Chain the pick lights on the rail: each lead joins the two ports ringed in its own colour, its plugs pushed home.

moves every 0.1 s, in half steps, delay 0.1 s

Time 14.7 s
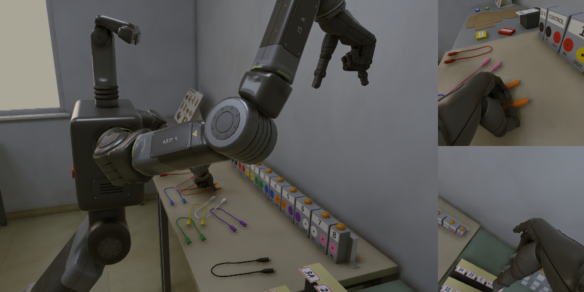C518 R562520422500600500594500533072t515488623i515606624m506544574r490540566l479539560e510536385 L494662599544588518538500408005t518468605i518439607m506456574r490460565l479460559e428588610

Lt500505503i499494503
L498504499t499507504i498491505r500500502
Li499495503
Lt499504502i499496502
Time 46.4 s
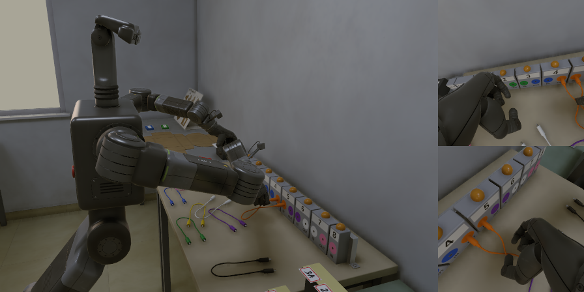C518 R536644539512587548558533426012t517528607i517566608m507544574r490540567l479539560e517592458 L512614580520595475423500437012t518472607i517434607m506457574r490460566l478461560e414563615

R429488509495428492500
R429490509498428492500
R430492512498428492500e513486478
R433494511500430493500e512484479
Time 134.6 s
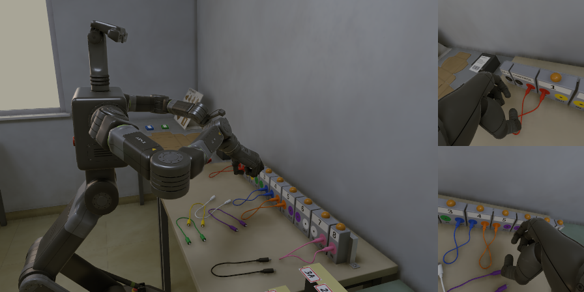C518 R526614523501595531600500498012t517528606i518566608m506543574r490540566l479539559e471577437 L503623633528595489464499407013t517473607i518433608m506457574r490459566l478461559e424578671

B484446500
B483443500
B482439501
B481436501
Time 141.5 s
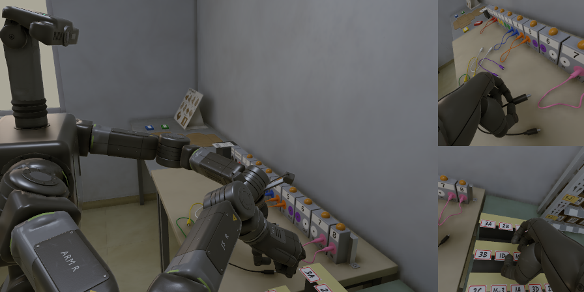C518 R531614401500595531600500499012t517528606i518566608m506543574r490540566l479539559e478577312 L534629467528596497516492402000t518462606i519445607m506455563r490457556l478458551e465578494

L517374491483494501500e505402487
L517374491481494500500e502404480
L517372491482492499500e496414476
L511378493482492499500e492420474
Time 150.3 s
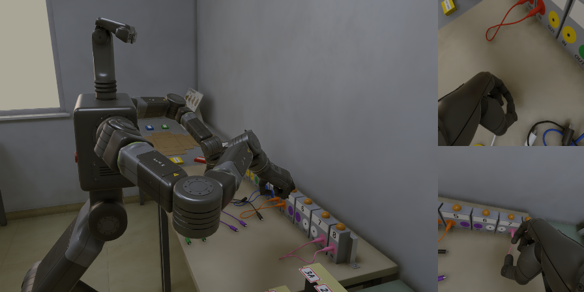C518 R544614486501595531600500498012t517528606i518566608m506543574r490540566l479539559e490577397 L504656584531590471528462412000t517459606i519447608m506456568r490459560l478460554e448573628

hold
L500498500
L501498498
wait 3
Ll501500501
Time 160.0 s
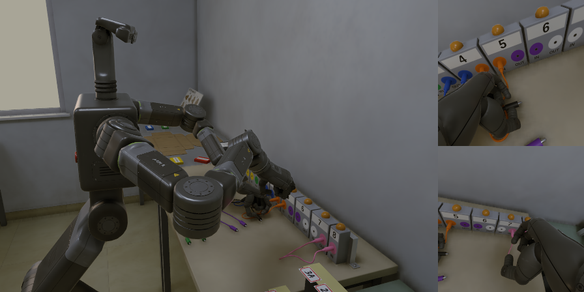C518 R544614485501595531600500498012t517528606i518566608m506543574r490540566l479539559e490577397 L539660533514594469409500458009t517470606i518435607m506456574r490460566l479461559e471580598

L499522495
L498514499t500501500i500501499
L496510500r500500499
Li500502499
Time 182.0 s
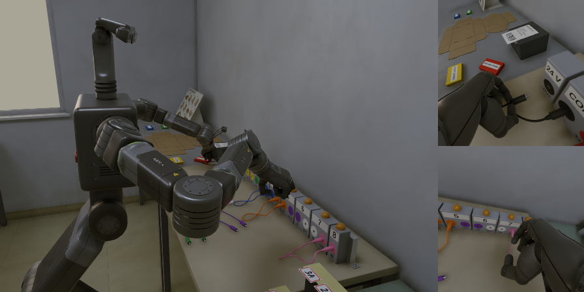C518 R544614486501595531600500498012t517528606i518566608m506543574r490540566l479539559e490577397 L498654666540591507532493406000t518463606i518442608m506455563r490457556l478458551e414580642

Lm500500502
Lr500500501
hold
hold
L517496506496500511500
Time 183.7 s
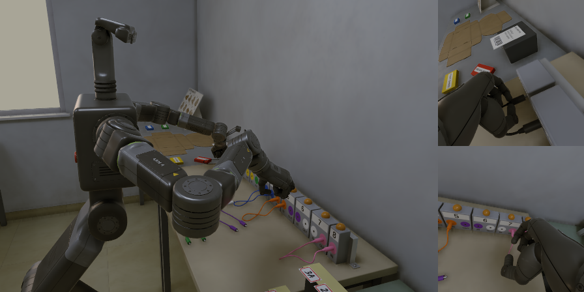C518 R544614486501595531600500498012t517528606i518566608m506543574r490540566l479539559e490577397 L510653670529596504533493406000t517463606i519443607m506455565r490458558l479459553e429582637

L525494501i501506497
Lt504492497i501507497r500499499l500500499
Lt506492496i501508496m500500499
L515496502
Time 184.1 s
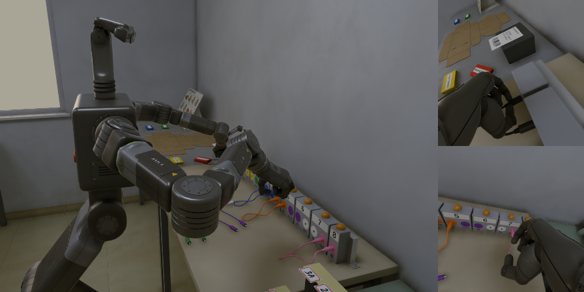C518 R543614486501595531600500498012t517528606i518566608m506543574r490540566l479539559e490577397 L512653670529596504533493406000t513464605i518442608m506455564r490457557l478458552e431582636

hold
hold
L507496500t504494498i501506497
L503496499t501498499i500502499
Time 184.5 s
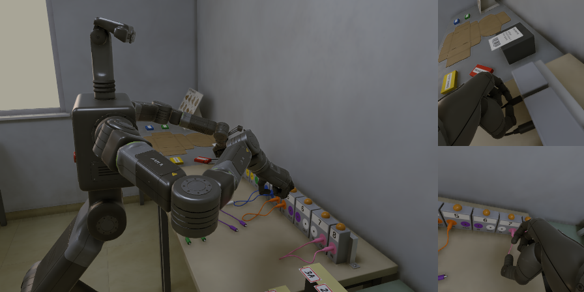C518 R543614486501595531600500498012t517528606i518566608m506543574r490540566l479539559e490577397 L512653670529595504533494406000t513464605i518442608m506455563r490457556l478458551e432582636

L501498498t500501500i500499500
L501496498t500502500
L491494495t501502500i500498500
L479490492t501503501i500498500
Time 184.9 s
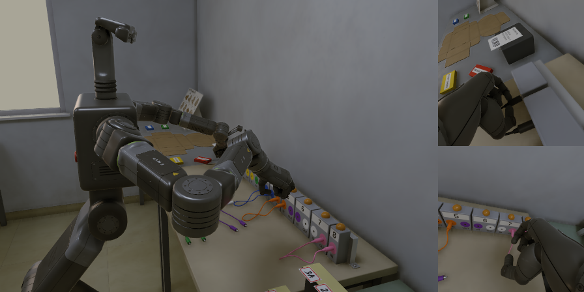C518 R544614486501595531600500498012t517528606i518566608m506543574r490540566l479539559e489577397 L512653670530595504533493406002t513465605i518440608m506455563r490457556l478458551e431581636

L478492494t500504500i499497499
Lt500503500i499496499m500500501r500501501l500500501
Lt502502500i500497500m500501505r500502504
Lt503501501m500500506r500500504l501502505
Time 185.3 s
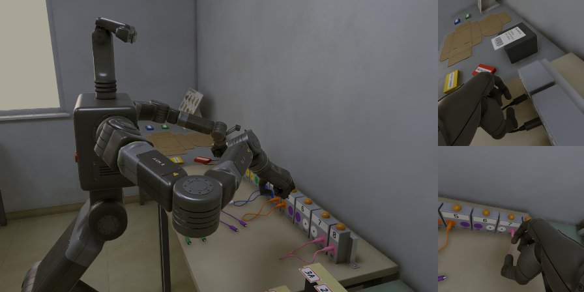C518 R544614486501595531600500498012t517528606i518566608m506543574r490540566l479539559e490577397 L509652669530595504533493406008t513469605i518437607m506455563r490457557l478458551e428581638

Lt503501501m500500506r500501504l500501503
Lm500500506l501503504
L498496499r500500502l501502503
L497496498t501500500m500500503r500500502
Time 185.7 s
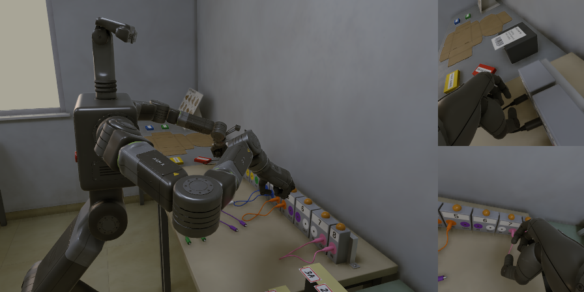C518 R544614486501595531600500498012t517528606i518566608m506543574r490540566l479539559e490577397 L509652669530595503533493406010t517470606i518435608m506456571r490459562l478460556e428581638

Lr500500502
Lr500500502l500499501
Lr500500502
Ll500499501
Lr500501501l500500501
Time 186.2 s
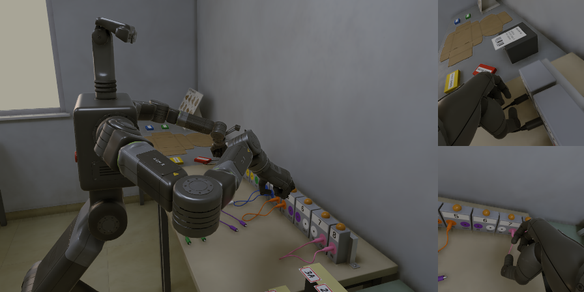C518 R544614486501595531600500498012t517528606i518566608m506543574r490540566l479539559e490577397 L509652669530595504533493406010t517470606i518435608m506456574r490459565l479461559e427581638

hold
L500500500499498502500
L502504501
L503504499
L501504498
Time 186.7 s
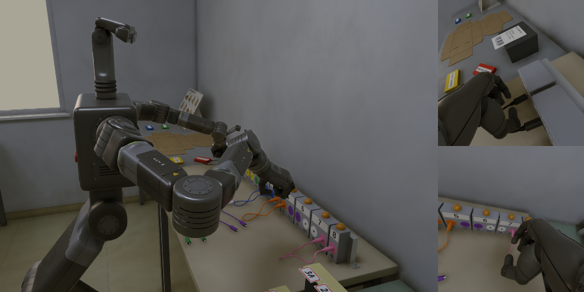C518 R544614486501595531600500498012t517528606i518566608m506543574r490540566l479539559e490577397 L509652669529596503534493406010t517470606i518435608m506456574r490459566l479461559e428581637

hold
hold
hold
Lt500497500i500503500
Lt500495500i500505500
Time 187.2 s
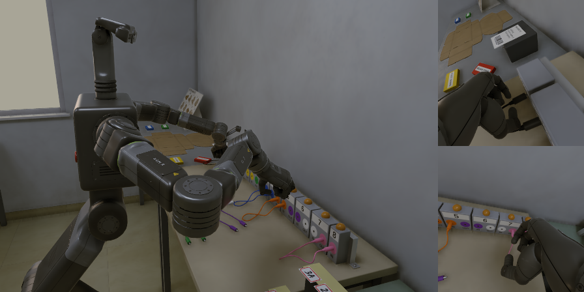C518 R544614486501595531600500498012t517528606i518566608m506543574r490540566l479539559e490577397 L509653669529596503534493406010t517470606i518435608m506456574r490459566l479461559e429581637

Li500505500
Li501505500
Li501505500
Lt500499500i501505500
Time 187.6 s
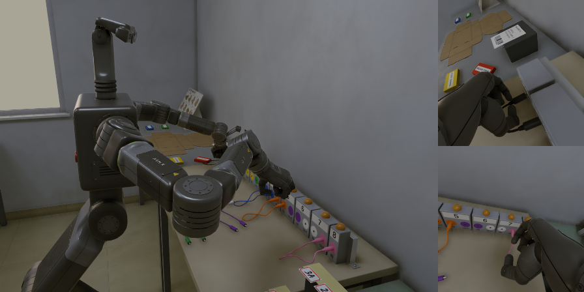C518 R544614486501595531600500498012t517528606i518566608m506543574r490540566l479539559e490577397 L509653669529596503534493406002t517465606i519442608m506456574r490459566l479461559e429581637

Lt500498500i500505500
Lt500497500i500505499
Lt500501500i500501499
Lt501497497i501505496m500500499r500500499l500499499
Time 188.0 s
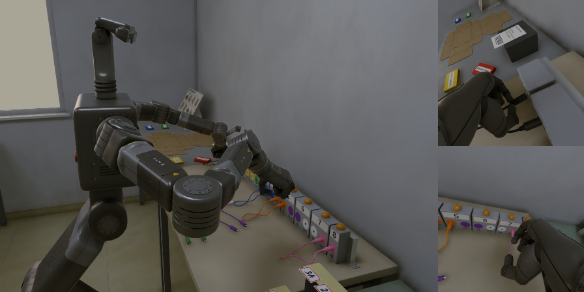C518 R544614486501595531600500498012t517528606i518566608m506543574r490540566l479539559e490577397 L509653669529596503534493406000t517464607i519445609m507456574r490459566l479461559e429581637

Lt501491495i502510494m500500497r500500497l501500497
Lt501488494i502512493l501500497
L500496500t501491496i502509495m500500497r500500497l501499497
Lt501490495i502511493m500500497r500500497l501500498
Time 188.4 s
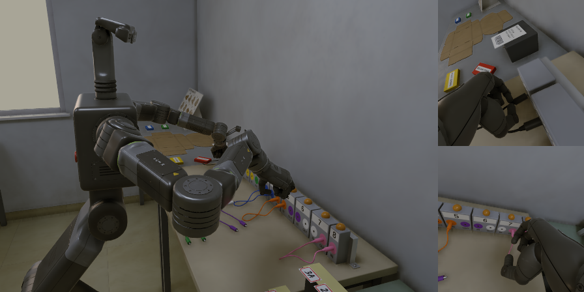C518 R544614486501595531600500498012t517528606i518566608m506543574r490540566l479539559e490577397 L509653669529596503534493406000t518463606i520446608m507456571r490460563l479461557e429581637

Lt500489494i500513492m500500497l500500498
Lm500500497r500500497l500500498
Lm500500497l500500498
L502498501i501513492m500500497r499499497l500499498
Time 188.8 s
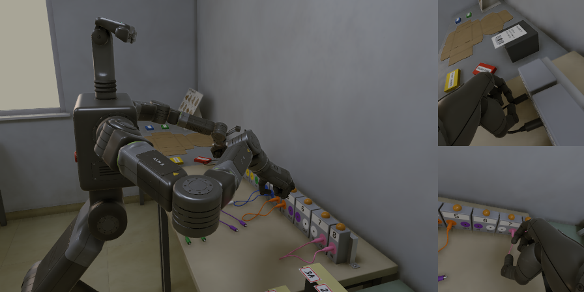C518 R544614486501595531600500498012t517528606i518566608m506543574r490540566l479539559e490577397 L509653669529596503534493406000t518463606i520446609m507456567r491460560l479460554e429581637

L501500503
L505500503t501488494m500499497l500499499
L510498503i502513491r500499499l500499499
L515496502
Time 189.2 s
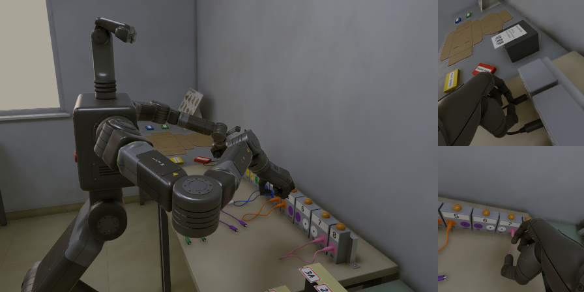C518 R544614486501595531600500498012t517528606i518566608m506543574r490540566l479539559e490577397 L509654669529596503534493406000t517462606i520447609m507455563r490459557l479459552e429582637

L521494501
L522494502r500499499l500499499
L521494501
L522494499
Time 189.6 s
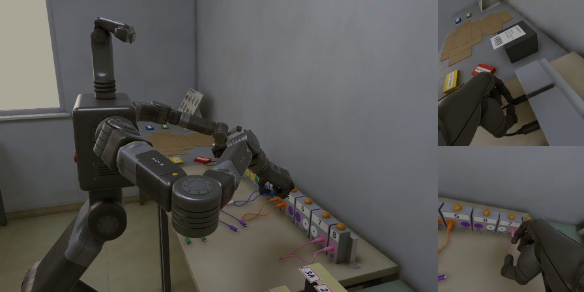C518 R543614486501595531600500498012t517528606i518566608m506543574r490540566l479539559e490577397 L510653670528596504534493406000t516462606i519447609m507455563r490458556l478458551e430582636

L523494500501502498500
L523496500
hold
hold
R506502501500490500500 L512496500t503490495i503511493m500500501l500501501
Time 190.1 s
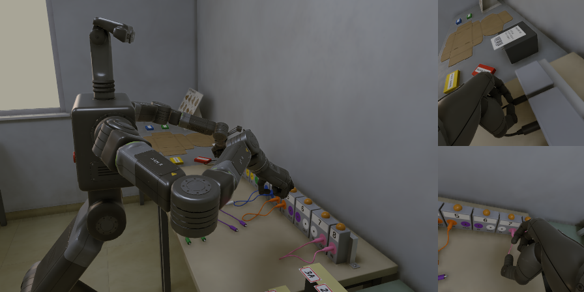C518 R543614486501595531600500498012t517528606i518566608m506543574r490540566l479539559e490577397 L510653670528596504534494406000t516462606i519447609m507455563r490457556l478458551e431582636

R505502503502478501500 L502496501t502498499i501502496m500500502r500501502l501502503
R502504504502462501500 L500498500t501506501i499491498m500501506r500502505l501502506
R497506505502450501500 L501496498t501510501i499488499m500501510r500502509l501502507
R492508509503438499500 L498492499t501511501i499488500
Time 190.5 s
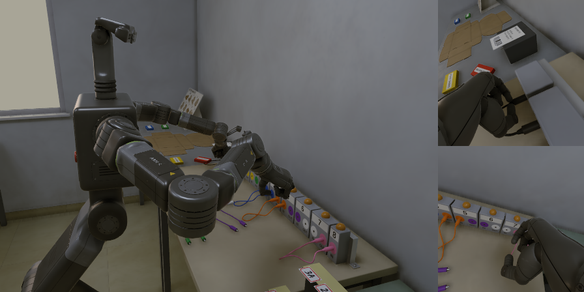C518 R543615486495595531599500515012t517528606i518566608m506543574r490540566l479539559e488577396 L510653670529596504533493406001t517465606i519442607m507456567r490459560l479460555e430582637

R490508513504432500500 L492490498t500506500m499500505
R487510518504430500500 L481478496i500499500r500500502l500500501
R485512521503428502500 L475462492500502500500t500499500m500500501r500500501l500500501
R482514522502428501500 L466438491500512500500t500499500e452464525
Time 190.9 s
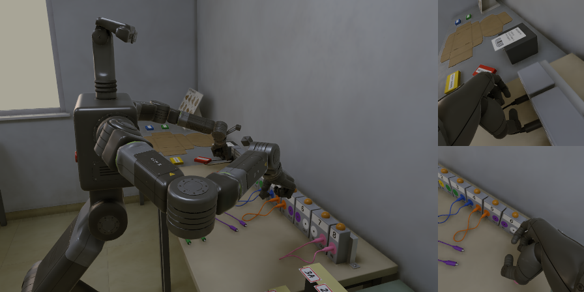C518 R541617489481594528583500556012t517528606i518566608m506543574r490540566l479539559e487577395 L509651669529596504533494406013t517473607i518433607m506456574r490460566l479461559e428581637

R481516524502428501500 L465418488501528498500
R480516525503428502500 L468404490503546499500
R477518526503428502500 L476398493503558499500
R477518526502428501500 L488402497503564499500
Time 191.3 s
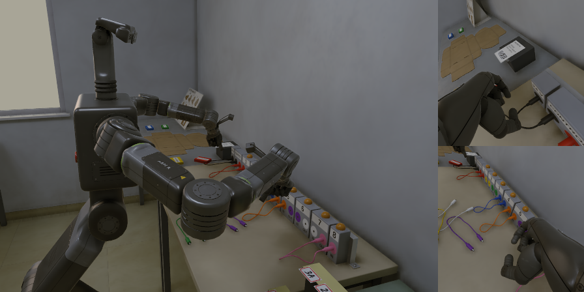C518 R537620493468593517547500588012t517528606i518566608m506543574r490540566l479539559e493581402 L503635667530596499512495401012t517472607i518434607m506456574r490460566l479461560e415574642

R477520526501428503500e546520567 L494412499501566498500
R478520529501428503500 L502422501502568497500
R478522529501428503500 L503430502502568497500
R475522530499428502500 L508442502502566497500
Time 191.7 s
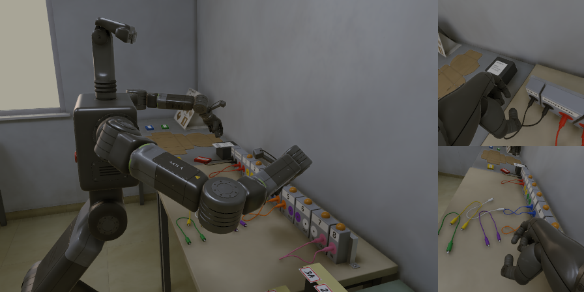C518 R533625498462592500501500600012t517528606i518566608m506543574r490540566l479539559e502586415 L502618667528595487469497405012t517472607i518434607m506456574r490460566l479461560e402568645

R475522530499428502500 L510452503502566497500
R474522528499430502500 L510472503502560497500
R474524528499430502500 L508488502502552497500
R474524528498430503500e524498592 L504508500502538497500
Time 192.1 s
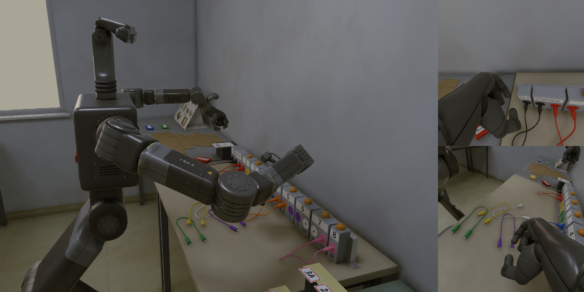C518 R528629503465592482454500589012t517528606i518566608m506543574r490540566l479539559e509589432 L504611668522595478433499426012t517472607i518434607m506456574r490460566l479461560e398566645

R475524527496428502500 L501518498501524498500
R472526527497428501500e517490592 L498516499501512498500
R470526526497428501500e515478588 L499506497e502494501
R471526525499430502500e514464585
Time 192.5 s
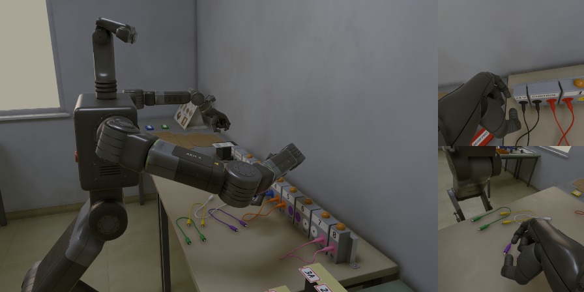C518 R523635509476591466418500558012t517528606i518566608m506543574r490540566l479539559e513589449 L504614668520595475422500437012t517472607i518434607m506456574r490460566l479461560e399567645

R471526525497430501500e510458585
R474528524497430501500e504460586
R472530523497428501500e497470587
R473530521497428501500e489488577
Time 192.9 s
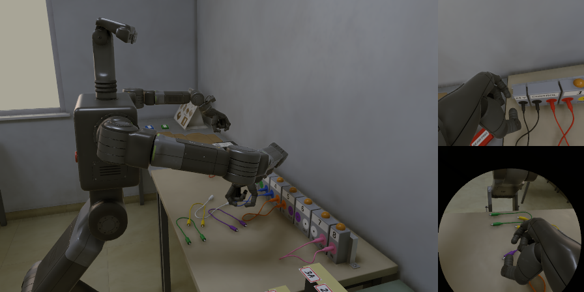C518 R519640513494590456401500514012t517528606i518566608m506543574r490540566l479539559e515582466 L504614668520595475422500437012t517472607i518434607m506456574r490460566l479461560e399566645

R473532521498430499500e486492573
R474534520498430499500e485492568
R475534518498430499500e484494562
R478534513498436499500e484502551
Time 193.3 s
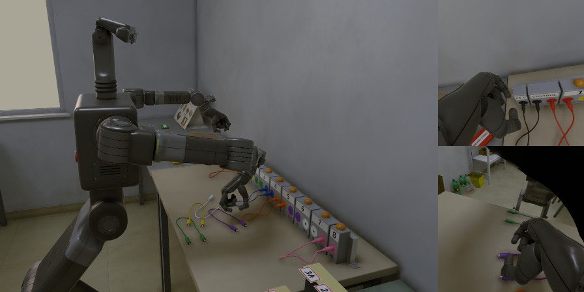C518 R515647518515589457406500467012t517528606i518566608m506543574r490540566l479539559e513579480 L504614668520595475422500437012t517472607i518434607m506456574r490460566l479461560e399566645

R482532510498444499500
R488530504498460499500
R491528504500476500500
R496520500500490500500
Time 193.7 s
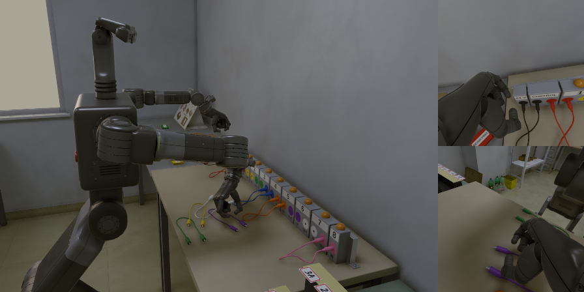C518 R513653520529588463422500437012t517528606i518566608m506543574r490540566l479539559e510580487 L504614668520595475422500437012t517472607i518434607m506456574r490460566l479461560e399566645

hold
hold
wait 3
R499498495 L499496495
hold
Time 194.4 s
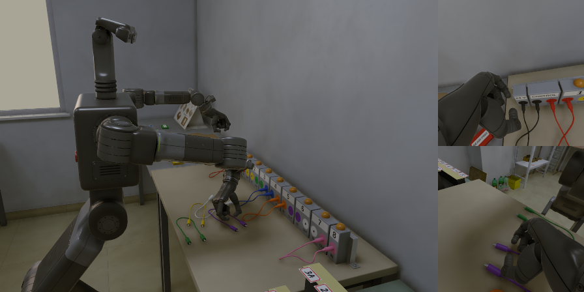C518 R512655520530588464424500435012t517528606i518566608m506543574r490540566l479539559e509581489 L504614668520595475422500437012t517472607i518434607m506456574r490460566l479461560e399566645

hold
hold
R493512491t500503500i500497500
R488526486t500502499i500498499
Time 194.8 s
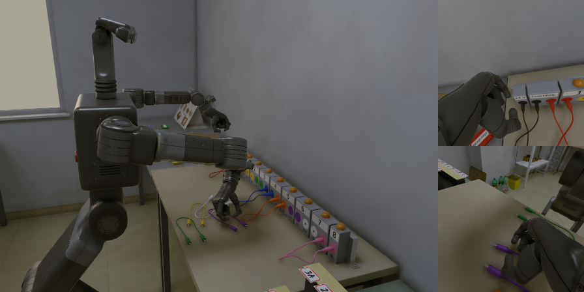C518 R512655520530588464424500435012t517528606i518566608m506543574r490540566l479539559e509581488 L504614667520595475422500437012t517472607i518434607m506456574r490460566l479461560e399566645

R487536483t501504498i501496498m500500498r500500498l500500499
R490534485501500498500t500501500i500499500m500500501r500500501l500500501
R495526490t500501500i500498500m501500500r500500499l501500500
R496518495t500499501i500499501m500500501r500500501l500500501
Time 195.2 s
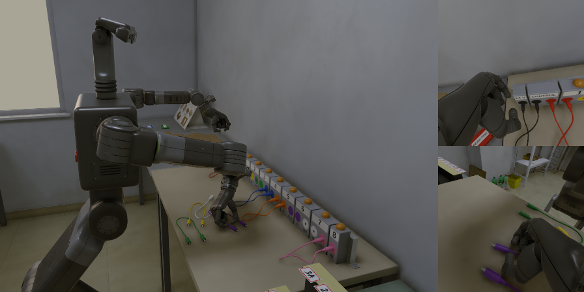C518 R510662518531588464424500435007t518531606i518563607m506543574r490540566l478539559e509585487 L504614667520595475422500437012t517472607i518434607m506456574r490460566l479461560e399566645

Rt500501500i500498500
R498502499t500504499i500496499m500500498r500500498l500500498
Rt500507497i501493497m500500497r500500497
Rt500507498m500500497r500500497l501501497
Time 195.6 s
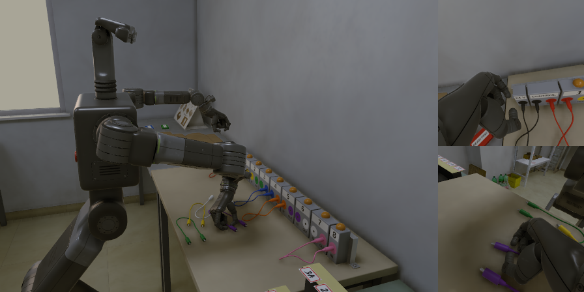C518 R510664517531588464424500435003t518533605i518560607m506543573r490540565l478539559e508586487 L504614668520595475422500437012t517472607i518434607m506456574r490460566l479461560e399566645

Rt500503499i500498499m500500497r500500497l501501497
Rt500500501i500500501m500500497r500500497
R499500497t500498501i500501501m500500497r500500497l500500498
Rt500500501i500499500m500501498r500501499
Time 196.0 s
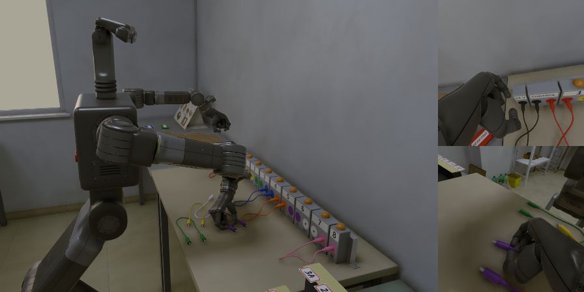C518 R510664517531588464424500435000t518536605i519558606m506543568r490540561l479540555e508586487 L504614667520595475422500437012t517472607i518434607m506456574r490460566l479461560e399566645

Rt500504499i501496499r500501499l500500499
Rt500506498i501494498m500501498r500501498l500501498
Rm500500497
Rt500506498m500500497r500501498l500501498
